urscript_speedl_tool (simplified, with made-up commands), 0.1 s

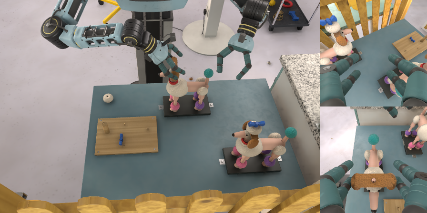R 64 707 680, 70 72 4, 6 0 -100, 74, tips 19 -45 131, 19 45 131, -19 48 131, -19 -48 131. L 243 671 611, -33 69 -64, -89 0 46, 54, tips 19 35 131, 19 -35 131, -19 -35 131, -19 35 131. Base. Camera 981, 0 82 57, 100 0 0

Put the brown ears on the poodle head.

right: speedl(in_tool([-0.017, 0.000, 0.019, 0.00, 0.00, 0.00]), a=5)
right: rq_move(86)
right: set_thumb([0.000, 0.000, 0.000])
right: set_index([0.000, 0.000, 0.000])
right: set_middle([0.000, -0.010, 0.000])
right: set_ring([0.000, 0.010, 0.000])
left: speedl(in_tool([0.000, 0.000, 0.000, 0.00, 0.00, 0.00]), a=5)
left: rq_move(132)
left: set_thumb([0.000, 0.000, 0.000])
left: set_index([0.000, 0.000, 0.000])
left: set_middle([0.000, 0.000, 0.000])
left: set_ring([0.000, 0.000, 0.000])
set_base([0.000, 0.000, 0.00])
